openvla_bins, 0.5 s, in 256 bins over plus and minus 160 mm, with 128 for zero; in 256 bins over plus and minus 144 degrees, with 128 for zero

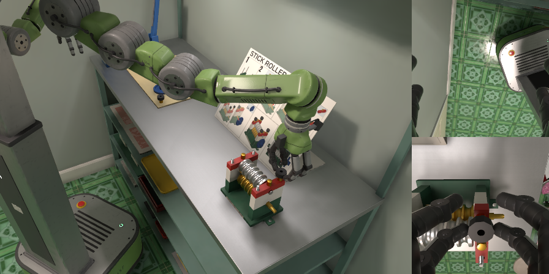R 218 88 925, -1 77 64, 52 55 -65, 33, tips 18 -25 146, 18 24 146, -18 21 146, -18 -20 146. L -594 -401 1495, -2 77 63, 62 50 -60, 126, tips 18 74 147, 18 -74 147, -18 -74 147, -18 74 147. Base. Camera 809, 2 -77 -63

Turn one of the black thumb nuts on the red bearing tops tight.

124 126 131 128 112 115 75 128 128 128 128 128 128 128 132 129 128 124 129 128 128 128 128 128 128 255 128 128 128 128 128 128 128 128 128 128 128 128 128 128 128
